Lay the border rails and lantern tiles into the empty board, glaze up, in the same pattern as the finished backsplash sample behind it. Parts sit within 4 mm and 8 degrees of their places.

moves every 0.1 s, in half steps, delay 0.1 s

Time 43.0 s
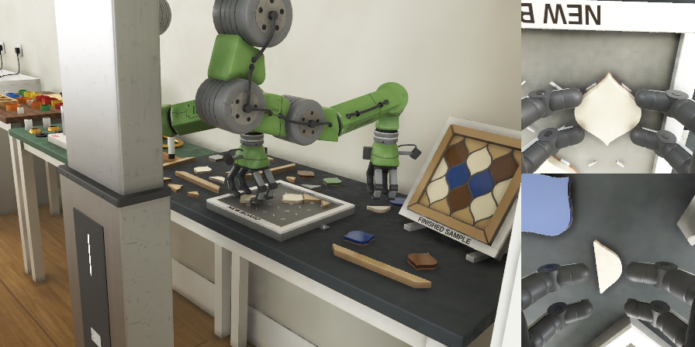C517 R580605557500600500498500400028t518478631i518522631m482522631r482478631e519547510 L496609555500600500431500572042t519529630i518471631m482472631r482528631e421557565

hold
Lr500502500
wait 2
L499498498
L500496500
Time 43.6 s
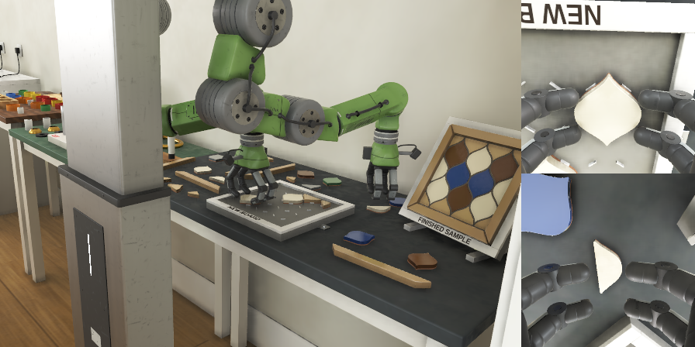C517 R580605557500600500498500400028t518478631i518522631m482522631r482478631e519547510 L496609555500600500431500572047t519532630i518468631m482469631r482531631e421557565

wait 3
Lt500500501i500501500m500501500r500499500
Lt500498500i500504499m500504499r500496499
Lt500499500i500502500m500502500r500498500
hold
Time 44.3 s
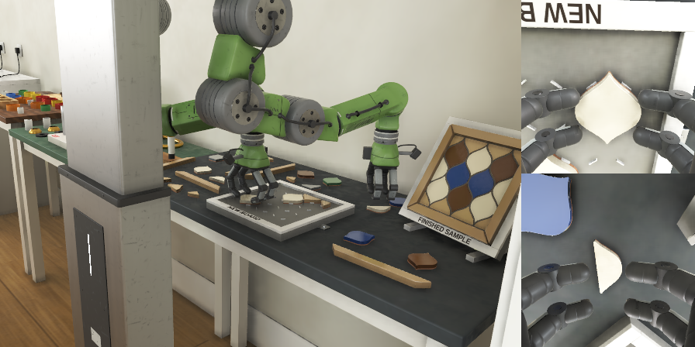C517 R580605557500600500498500400028t518478631i518522631m482522631r482478631e519547510 L497608555500600500431500572044t519531631i518470630m482471630r482530630e421557565

Lt500498500i500501501
hold
Li500501500r500499500
hold
hold
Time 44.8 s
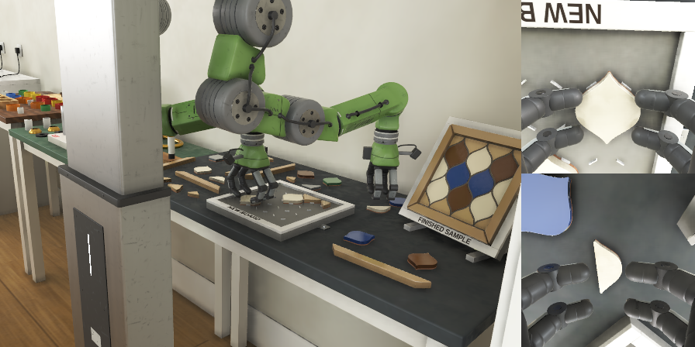C517 R580605557500600500498500400028t518478631i518522631m482522631r482478631e519547510 L497608555500600500431500572041t519529631i518471631m482471631r482529631e421557565

L497486499t500495500i500505500m500505500r500495500
L498472501500502500500
L500460512500506500500i500505500m500505500r500495500
L500456526500510500500t500498500i500504500m500505500r500496500
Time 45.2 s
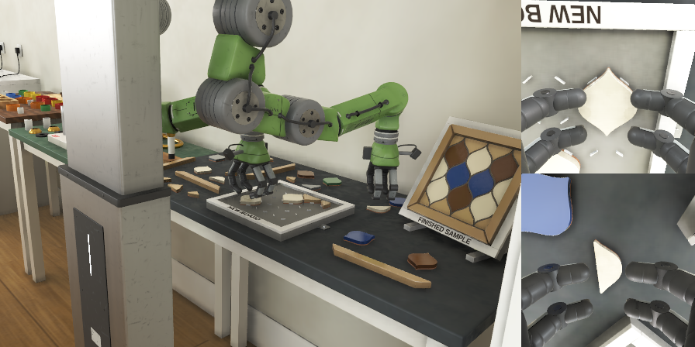C517 R580605557500600500498500400028t518478631i518522631m482522631r482478631e519547510 L497605556500600500432500573033t519524631i518475631m482475631r482525631e421556565

L502470551500516500500t500498500
L504488572501520502500
L506498589503520501500t500500499i500503499m500503499r500497499
L507500598502522499500t500498499i500506498m500506498r500493498
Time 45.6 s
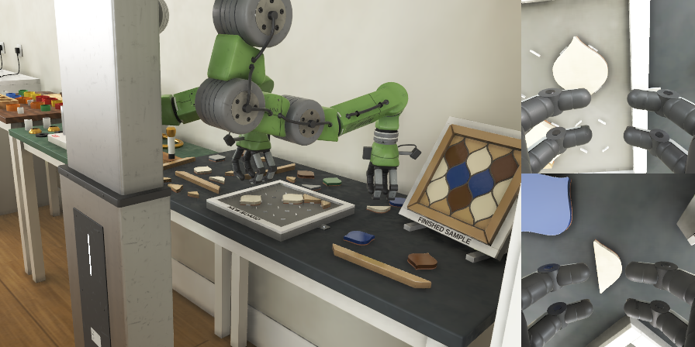C517 R580605557500600500498500400028t518478631i518522631m482522631r482478631e519547510 L498600568500600499441500581028t519522631i518478631m482479631r482522630e422552564

L508500603502522499500t500501500i500501500m500501500r500499500
L509498604502522499500t500499501i500498501m500498501r500502501
L509500604503522501500
L509498604503522501500t500499500
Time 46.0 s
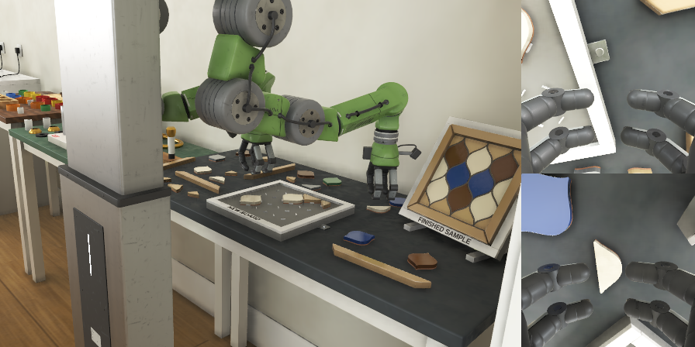C517 R580605557500600500498500400028t518478631i518522631m482522631r482478631e519547510 L499600590500600499455501589026t519522631i518480630m482480630r482520630e427550563

L509498604502520499500i500499500
L509498604502520499500
L509500602503522501500
L509498604503522501500
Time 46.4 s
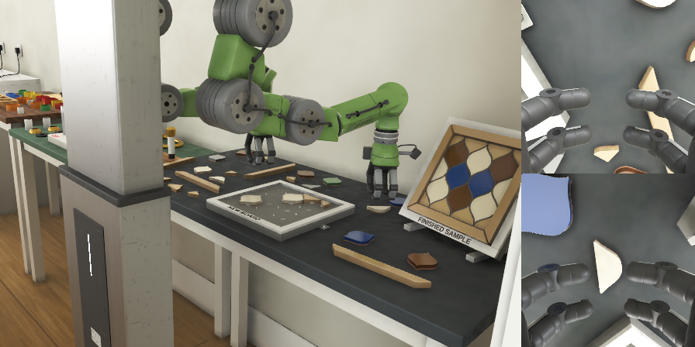C517 R580605557500600500498500400028t518478631i518522631m482522631r482478631e519547510 L501600611500600499469501595027t519521630i518478631m482479631r482522631e436548569

L509498604502522499500
L509498604502522499500
L510498603503522498500
L510498603503520498500
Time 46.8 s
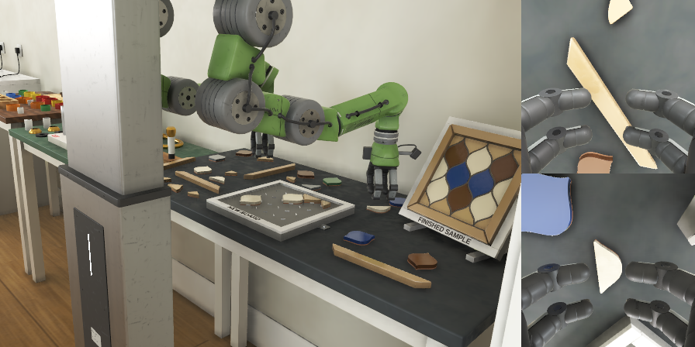C517 R580605557500600500498500400028t518478631i518522631m482522631r482478631e519547510 L503600633500600499485501599027t519521630i518478631m482479631r482522631e446546580

L510498603502520499500
L509500604503522501500
L509510604503522501500
L511522600503522498500
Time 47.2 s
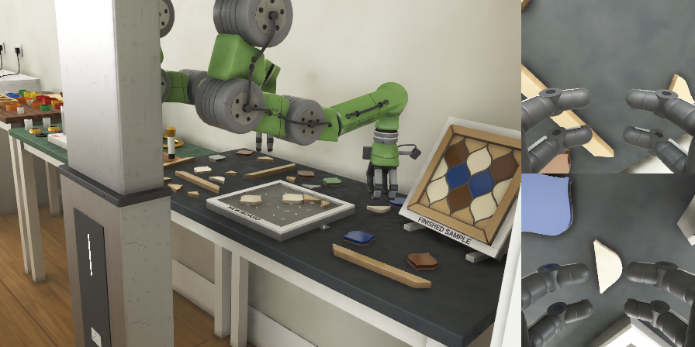C517 R580605557500600500498500400028t518478631i518522631m482522631r482478631e519547510 L505600655499600499500501600027t519521630i518478631m482479631r482522631e455542595

L508524585503520498500
L508518567503518498500
L505510540502512499500
L503504519502508499500
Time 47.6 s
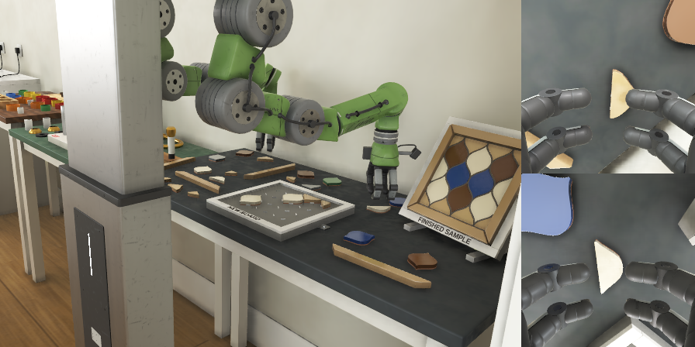C517 R580606557500600500498500400028t518478631i518522631m482522631r482478631e519547510 L507605672500600499514501599027t519521630i518478631m482479631r482522631e461538609

hold
hold
hold
hold
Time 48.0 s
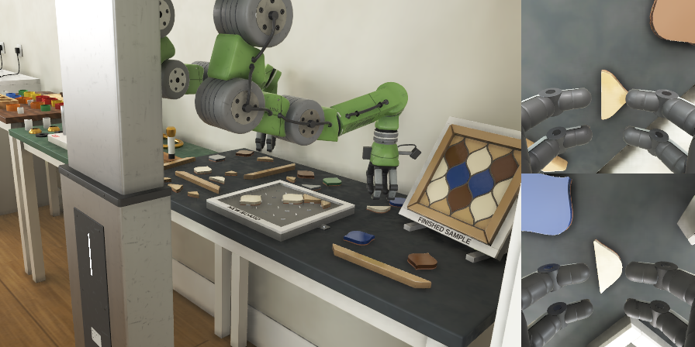C517 R580605557500600500498500400028t518478631i518522631m482522631r482478631e519547509 L507605674500600500516500599027t519521630i518478631m482479631r482522631e462538611

L500500500
hold
L499500498
L499504498
L497512499
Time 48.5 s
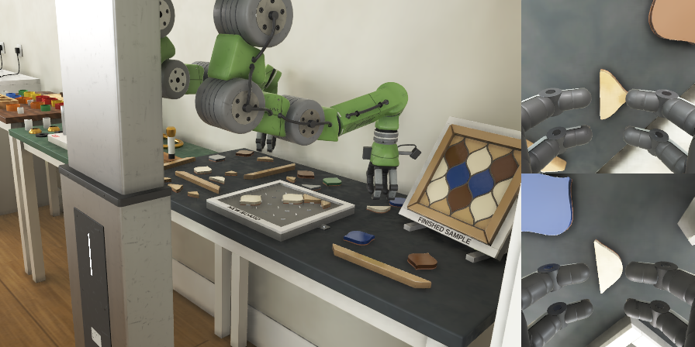C517 R580605557500600500498500400028t518478631i518522631m482522631r482478631e519547510 L507606674500600500516500599027t519521630i518478631m482479631r482522631e462538611

L498520501
L498524501500498500500
L497524499
L499522498
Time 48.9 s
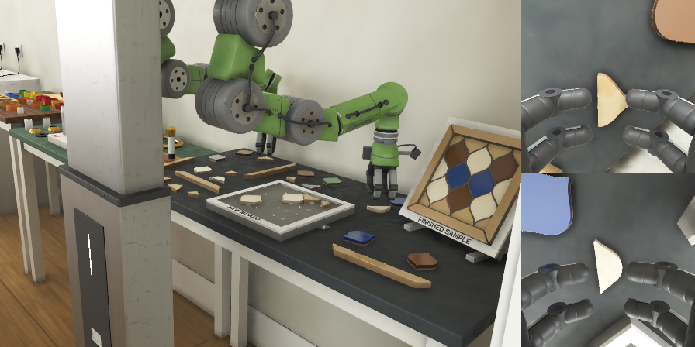C517 R580605557500600500498500400028t518478631i518522631m482522631r482478631e519547510 L507610675500600500516500599027t519521630i518478631m482479631r482522631e462539612

L499516498
L499508498
hold
hold
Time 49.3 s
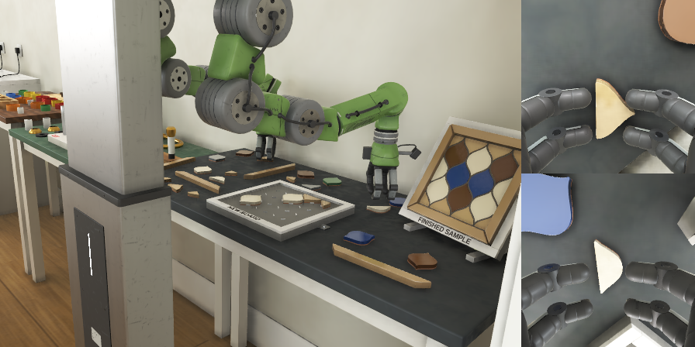C517 R580605557500600500498500400028t518478631i518522631m482522631r482478631e519547510 L507614675500600500515500599027t519521630i518478631m482479631r482522631e463541612

hold
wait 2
L499496498
hold
hold
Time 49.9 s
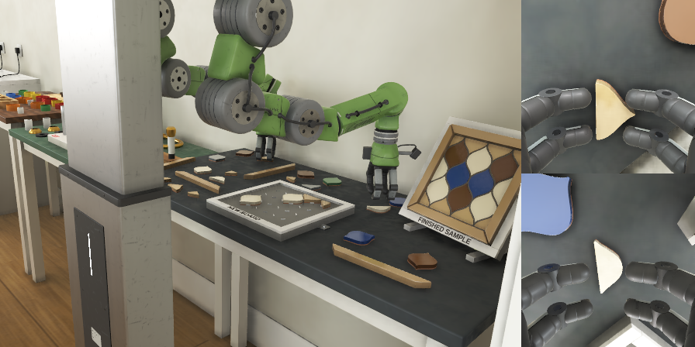C517 R580605557500600500498500400028t518478631i518522631m482522631r482478631e519547510 L507613675500600500515500599027t519521630i518478631m482479631r482522631e462541612

hold
Lt500495500i500505500m500505500r500495500
hold
Li500505500m500505500r500495500
Lt500497500i500505500m500505500r500495500
Li500505500m500505500r500495500
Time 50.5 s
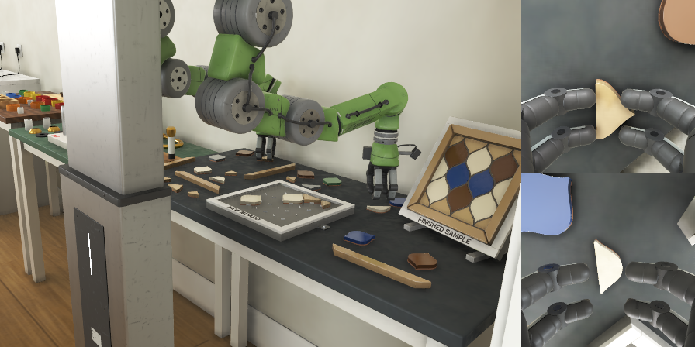C517 R580605557500600500498500400028t518478631i518522631m482522631r482478631e519547510 L507613675500600500515500599018t519517630i518483631m482483631r482517631e463541612

Lt500502500i500502500m500505500r500495500
Lt500501499i500502499m500502499r500498499
Lt500498498i500505497m500505497r500495497
Lt500495498i500508496m500508495r500492495
Lt500496498i500507496m500507496
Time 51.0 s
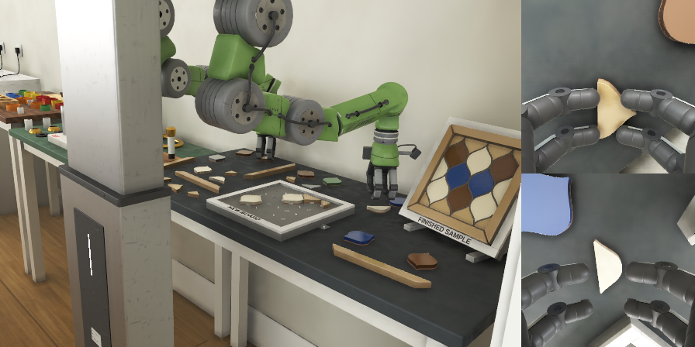C517 R580605557500600500498500400028t518478631i518522631m482522631r482478631e519547510 L507613675500600500515500599015t519517630i518485630m482485631r482516631e463541612

R496492491 L498492497i500506497m500506497r500493496
R489478476 L498480497
R484470453 L499464491500502500500
R479472428e466502463 L499450477500506500500r500492496
R479480409e461516459 L497448452500510500500m500507496
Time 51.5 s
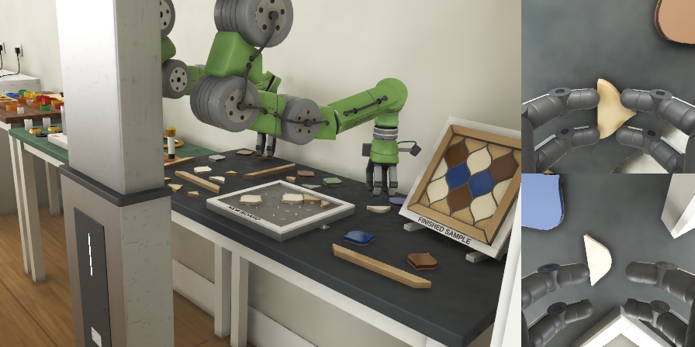C517 R579602553500600500498500400028t518478631i518522631m482522631r482478631e516546506 L507610674500600500516500599015t519517630i518485630m482486631r482516631e462540611

R482492399e461522459 L498454427500512500500i500507496r500492495
R491500396 L498470406500512500500t500496498i500508496m500508496r500491495
R501502396e474514472 L499480393500514500500
R510502398 L499490386498514501500
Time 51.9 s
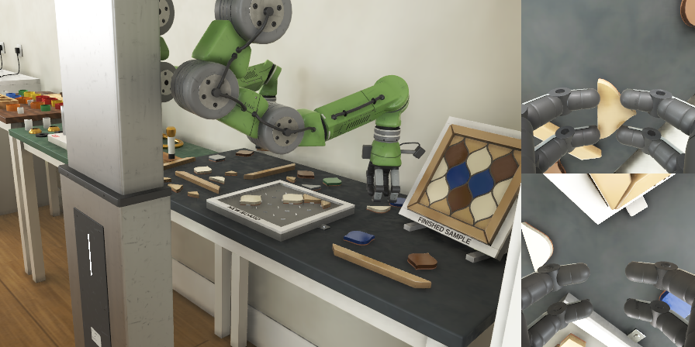C517 R575599533500600501498501400028t518478631i518522631m482522631r482478631e507549497 L507600661501600501523499597015t519517630i518485630m482486631r482516631e458540600

R519500401 L498496384498514501500
R529500402 L498500384498514501500
R536500402e522504493 L498502384498514501500e464522438
R543500412 L497502382498516501500
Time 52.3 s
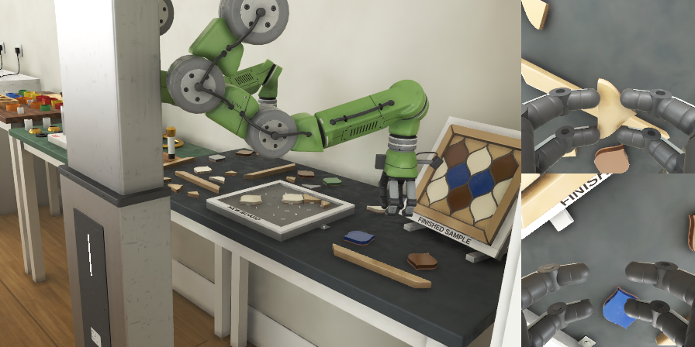C517 R579600512500600501498501400028t518478631i518522631m482522631r482478631e505550494 L507599637501600501533499594015t519517630i518486630m482486631r482516631e450543584

R541500428 L497502382497516502500
R531498449 L497500382497514502500
R517498472 L498502384497514499500
R507498488 L495502383497514499500
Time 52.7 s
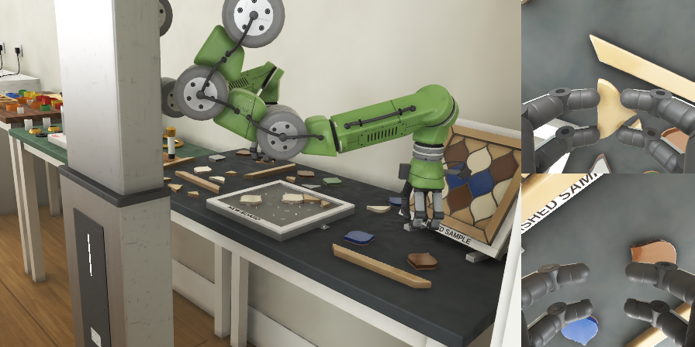C517 R587600496499600501498501400028t518478631i518522631m482522631r482478631e512550492 L506599613500600501543499590015t519517630i518486630m482486631r482516631e441546572

L495500383498514501500
L496502385498514501500
L496502385497514499500
L497502382497514499500
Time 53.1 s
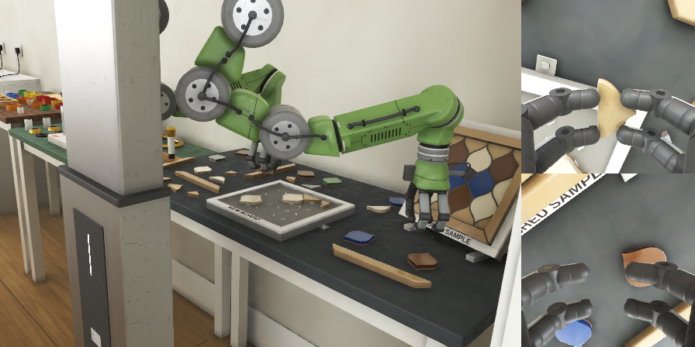C517 R589600495500600500498500400028t518478631i518522631m482522631r482478631e513550492 L506599589500600501552499585015t519517630i518486630m482486631r482516631e433547565

L497502382498514501500
L495502383498514501500
L496500385497514499500t499495497
L496500385497516499500
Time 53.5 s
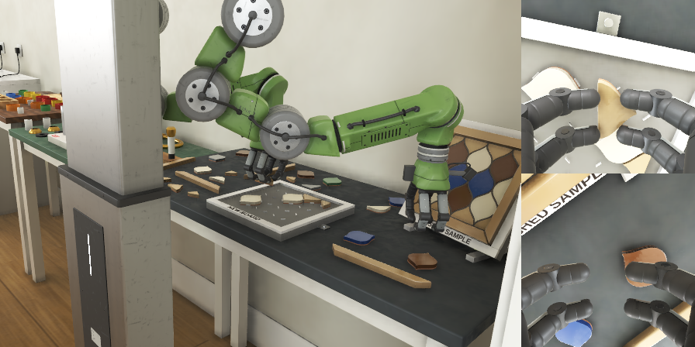C517 R589600495500600500498500400028t518478631i518522631m482522631r482478631e513550492 L506599564500600501561499580015t519517630i518486630m482486631r482516631e430549564

L497502382497516499500
L496504392497514499500
L497510411498512501500
L497512437498510501500
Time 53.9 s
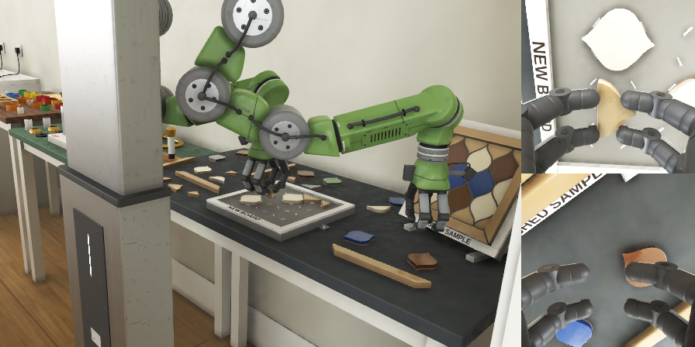C517 R589600495500600500498500400028t518478631i518522631m482522631r482478631e513550492 L506599541500600501569499572015t518517630i518485630m482485631r482516631e433550563

L498510463497508499500
L498504482
hold
hold
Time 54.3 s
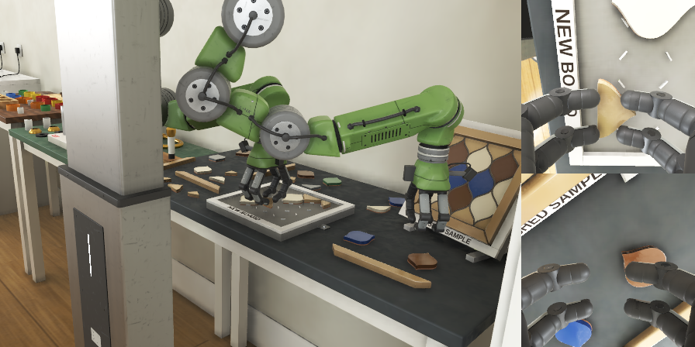C517 R589600495500600500498500400028t518478631i518522631m482522631r482478631e513550492 L506601532500600500573500569015t518517630i518485630m482485631r482516631e436552561

hold
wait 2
L497502502
hold
hold
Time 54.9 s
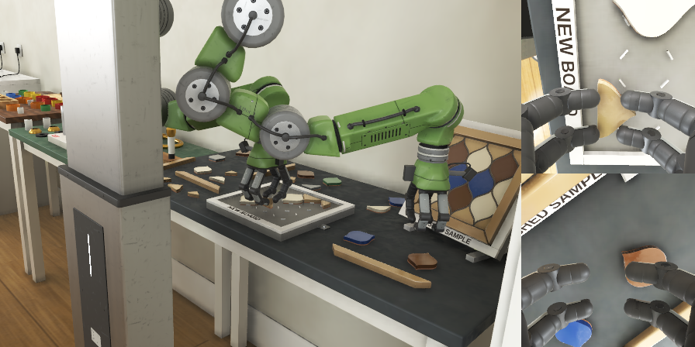C517 R589600495500600500498500400028t518478631i518522631m482522631r482478631e513550492 L506602532500600500573500569015t518517630i518485630m482485631r482516631e435552561

hold
L497504499500498500500
L500508500500494500500
L502514499500494500500
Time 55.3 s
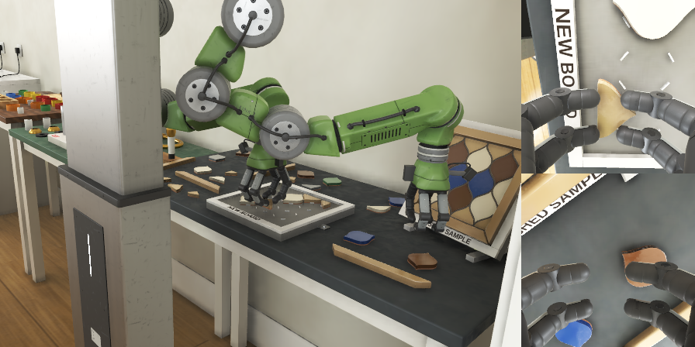C517 R589600495500600500498500400028t518478631i518522631m482522631r482478631e513550492 L506602532500600500572500569015t518517630i518485630m482485631r482516631e435552561

L502520499500494500500
L500522500
L498520501
L498516501
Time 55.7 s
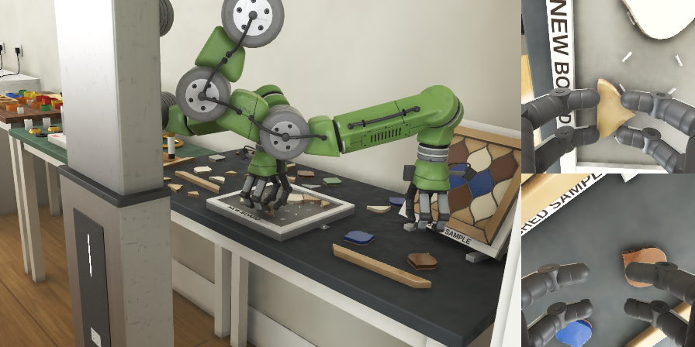C517 R589600495500600500498500400028t518478631i518522631m482522631r482478631e513550492 L506607532500600500570500572015t518517630i518485630m482485631r482516631e436554561

L497512499
hold
hold
Lt500496498i500506498m500506497r500493497
Lt500498499i500502499m500502499r500498499
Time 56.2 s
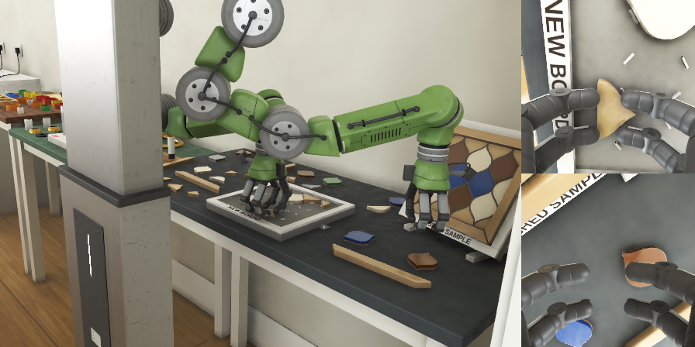C517 R589600495500600500498500400028t518478631i518522631m482522631r482478631e513550492 L506609532500600500570500572015t518517630i518485630m482485631r482516631e436555561

Lt500501500i500499500m500499500r500501500
Lt500502500
Lt500503500i500497500m500497500r500502500
L498500501t500503500i500497500m500497500r500503500
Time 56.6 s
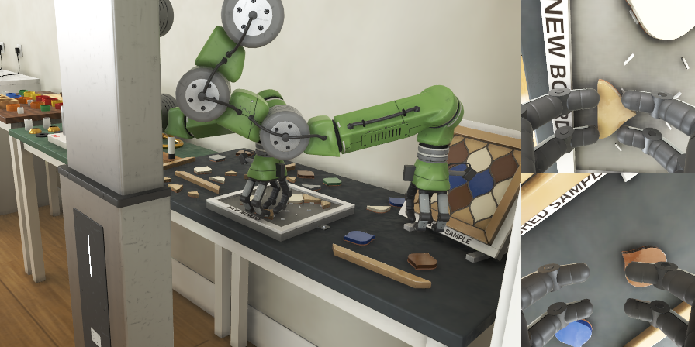C517 R589600495500600500498500400028t518478631i518522631m482522631r482478631e513550492 L506609532500600500570500572017t518518630i518485630m482485631r482516631e436555561

Lt500501500i500496500m500496500r500504500
Lr500502499
hold
hold
hold
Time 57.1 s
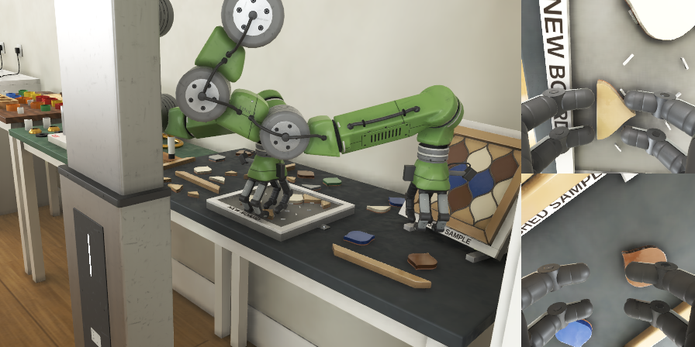C517 R589600495500600500498500400028t518478631i518522631m482522631r482478631e513550492 L506609532500600500570500572023t518520630i518481631m482481631r482519631e436555561

R495498510 L497486499t500505500i500495500m500495500r500505500
R492498524 L497472502t500510501i500489500m500489500r500511500
R488498544 L497458514t500511502i500489500m500489500r500512500
R483498559 L494454530500502500500i500492500
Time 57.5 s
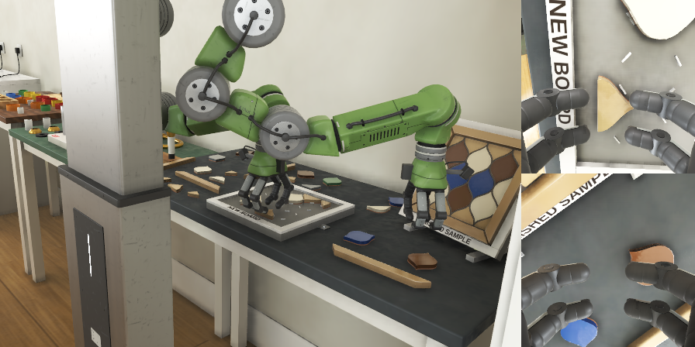C517 R588600498500600500498500400028t518478631i518522631m482522631r482478631e512550493 L506605532500600500570500572036t518526631i518474631m482474631r482525631e436554561

R478498569 L491466556500506500500r500504500
R476498573 L489486579500508500500t500501499e474496512
R473498575 L486498595500506500500e472502511
R470498575e494502506 L485500605501506502500e471508507
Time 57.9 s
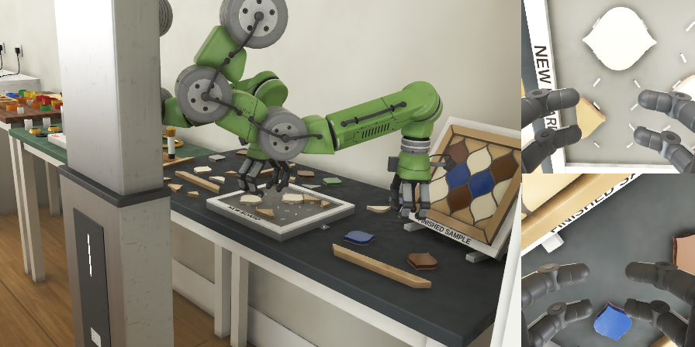C517 R584600513500600500498500400028t518478631i518522631m482522631r482478631e510551495 L505600545500600499572500569047t518532632i518469631m482469631r482531631e432551563

R469496573 L486500610503506501500
R471498572 L486500610503508501500
R473498572 L486500610502508499500
R474500574 L486500610502506499500
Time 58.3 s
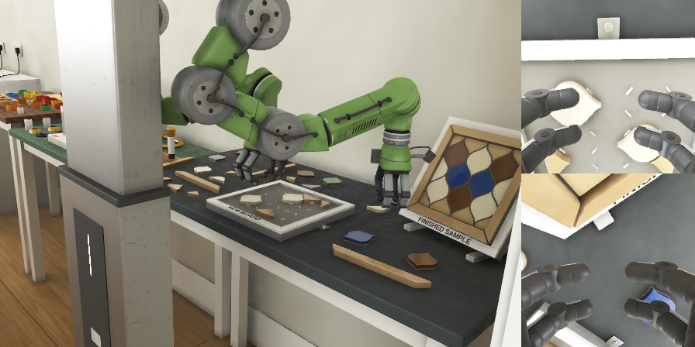C517 R578599528500600500498500400028t518478631i518522631m482522631r482478631e509551497 L502600568500600499576501565046t518532631i518469631m482469631r482531631e427552564

R480500575 L487500611503506501500
R488500577 L487500611503506501500
R503510577 L487500611503508501500
R514522572 L487500611503508501500
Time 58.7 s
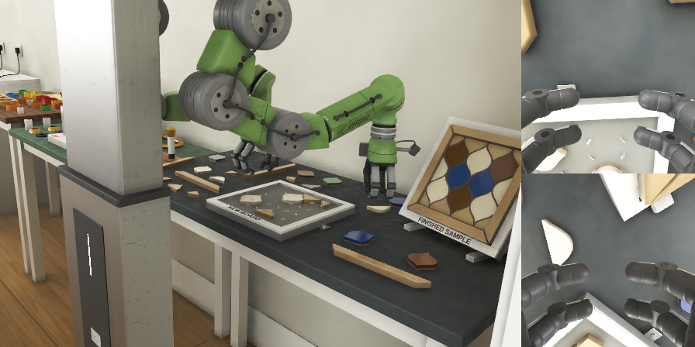C517 R575600545500600500498500400028t518478631i518522631m482522631r482478631e511552502 L499600592500600499579500562046t518532631i518469631m482469631r482531631e428550564

R523524557 L489500610503506501500
R526520543 L489498610502506499500
R518512524 L486498610502506499500
R508506512 L484498611503508501500
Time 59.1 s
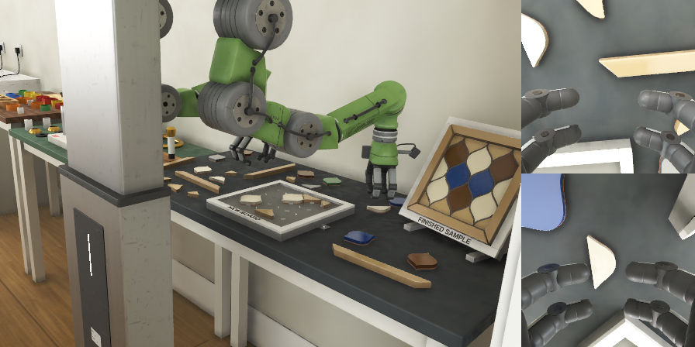C517 R580605556500600499498499400028t518478631i518522631m482522631r482478631e519553509 L497600615500600499582500558046t518532631i518469631m482469631r482531631e435549568

L486498610503508501500
L489498610503506501500
R499498498 L489498610502506499500
L488498613502506499500
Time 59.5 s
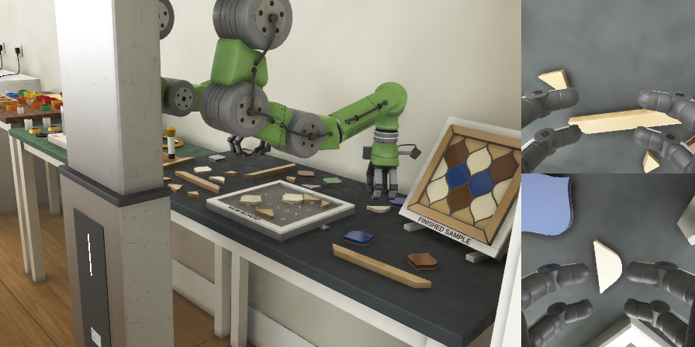C517 R580605557500600500498500400028t518478631i518522631m482522631r482478631e520554510 L494600638500600499584501554046t518532631i518469631m482469631r482531631e443547579

L487498611503506501500
L489498610504508499500
L489498610503508498500
L489498610502506499500
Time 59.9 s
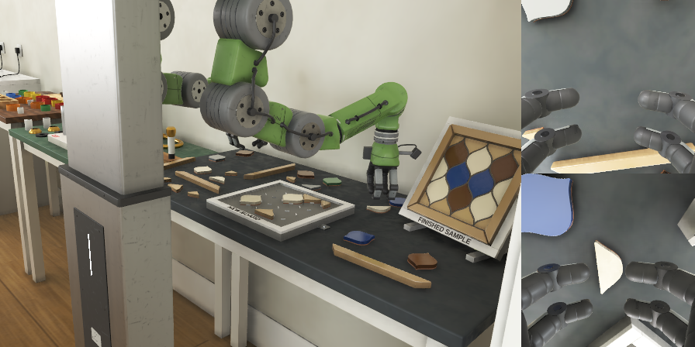C517 R580605557500600500498500400028t518478631i518522631m482522631r482478631e520554510 L491600662500600499587500549047t518532631i518469631m482469631r482531631e449544595

L490508612503506501500
L489520608503508501500
L491524592503506498500
L492518572503506498500
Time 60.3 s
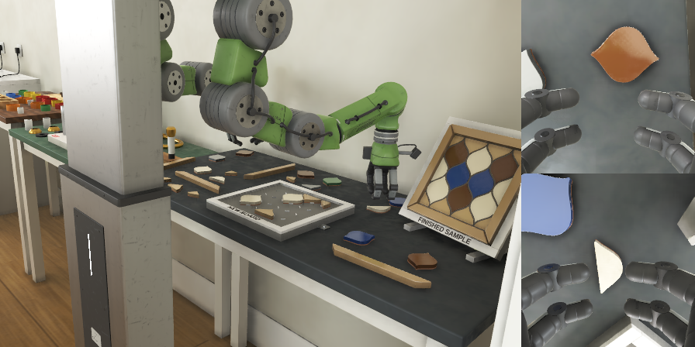C517 R580605557500600500498500400028t518478631i518522631m482522631r482478631e520554510 L489603685499600498589501545047t518532631i518469631m482469631r482531631e454538614

L495510544
L500502522
L502500506
hold
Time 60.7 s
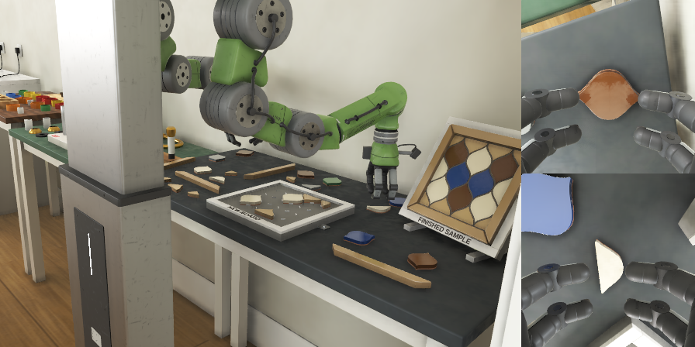C517 R580605557500600500498500400028t518478631i518522631m482522631r482478631e520554510 L488606693500600499590500543047t518532631i518469631m482469631r482531631e456535623

hold
hold
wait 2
L499496496
L501496494
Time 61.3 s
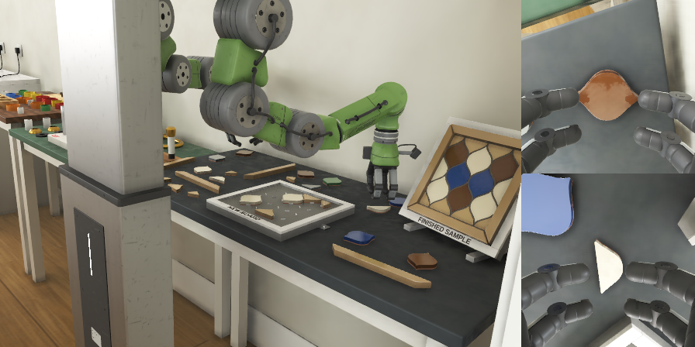C517 R580605557500600500498500400028t518478631i518522631m482522631r482478631e520554510 L488606693500600500590500543047t518532631i518469631m482469631r482531631e456535623

hold
hold
hold
R502504499500496500500e501490502 Le502486503
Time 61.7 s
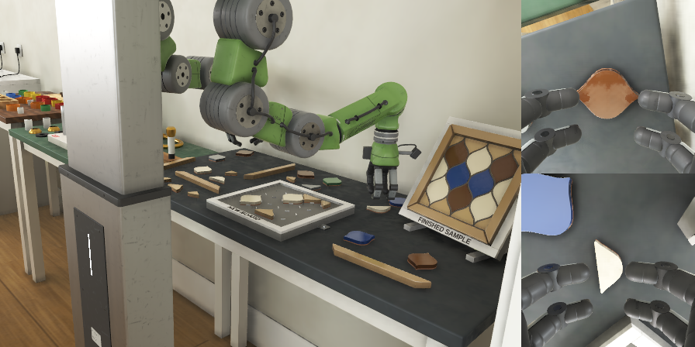C517 R580605557500600500498500400028t518478631i518522631m482522631r482478631e520554510 L488605693500600500590500543047t518532631i518469631m482469631r482531631e456535623

R502510499500492500500e504492502
R502516499500492500500
R502524499500492500500
R502524499
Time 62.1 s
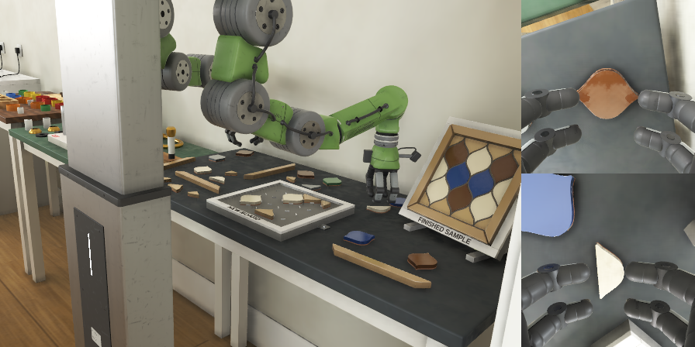C517 R581608557500600500502500400028t518478631i518522631m482522631r482478631e520553510 L488606693500600500590500543047t518532631i518469631m482469631r482531631e456533623

R501526497
R499520498
R499512498
R499504498
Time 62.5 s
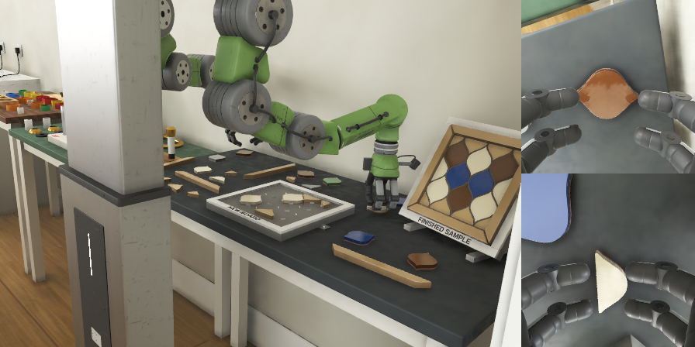C517 R581613558500600500504500400028t518478631i518522631m482522631r482478631e520555510 L488605693500600500590500543047t518532631i518469631m482469631r482531631e456533623

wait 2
Rt500507500i500495500m500495500r500506500
hold
Ri500495500m500495500
Rt500503500i500495500m500495500r500506500
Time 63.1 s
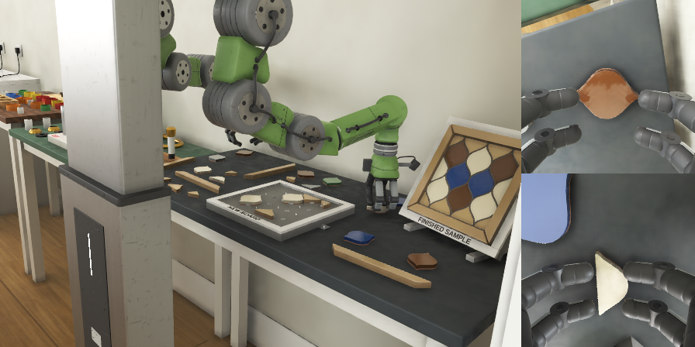C517 R581613558500600500504500400020t518483631i518519631m482519631r482482631e520555510 L488605693500600500590500543047t518532631i518469631m482469631r482531631e456533623

Ri500495500m500495500r500506500
Rt500497499i500499499m500499499r500501499
Rt500500498i500496497m500496497r500504497
Rt500502497i500493495m500493495r500507495
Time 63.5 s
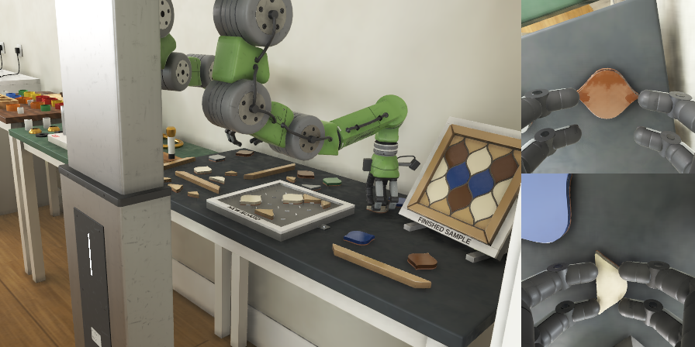C517 R581613558500600500504500400016t518484631i518517632m482516632r482484632e520555510 L488605693500600500590500543047t518532631i518469631m482469631r482531631e456533623

Rt500505497i500491495m500491495r500509495
hold
R499492498
R499480498
